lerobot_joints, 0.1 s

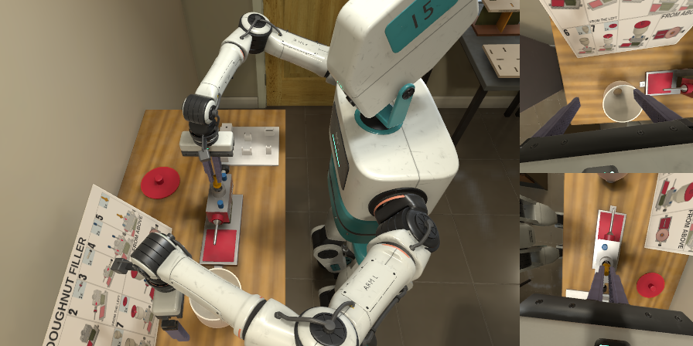R joints 109 20 -100 90 -72 87 -17, 461 -56 1030, 0 0 -100, 100 -8 0, 11. L joints 120 46 -118 86 -70 86 -145, 510 299 1037, 0 0 -100, 0 -100 0, 128. Torso joints 381. Base. Camera 318 564 1864, 2 -60 -80, -100 3 -4
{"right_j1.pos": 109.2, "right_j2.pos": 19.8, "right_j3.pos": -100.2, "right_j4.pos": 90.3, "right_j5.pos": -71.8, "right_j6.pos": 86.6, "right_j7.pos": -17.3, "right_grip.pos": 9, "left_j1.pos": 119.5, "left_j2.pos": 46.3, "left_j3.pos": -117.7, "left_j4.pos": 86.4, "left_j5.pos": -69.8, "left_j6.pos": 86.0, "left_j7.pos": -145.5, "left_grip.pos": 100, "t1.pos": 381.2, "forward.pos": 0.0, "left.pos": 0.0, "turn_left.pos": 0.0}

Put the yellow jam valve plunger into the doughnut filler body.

{"right_j1.pos": 108.4, "right_j2.pos": 19.8, "right_j3.pos": -100.7, "right_j4.pos": 90.7, "right_j5.pos": -72.6, "right_j6.pos": 85.8, "right_j7.pos": -17.1, "right_grip.pos": 0, "left_j1.pos": 119.5, "left_j2.pos": 46.3, "left_j3.pos": -117.7, "left_j4.pos": 86.4, "left_j5.pos": -69.8, "left_j6.pos": 86.0, "left_j7.pos": -145.5, "left_grip.pos": 100, "t1.pos": 381.2, "forward.pos": -0.2, "left.pos": 0.0, "turn_left.pos": 0.0}
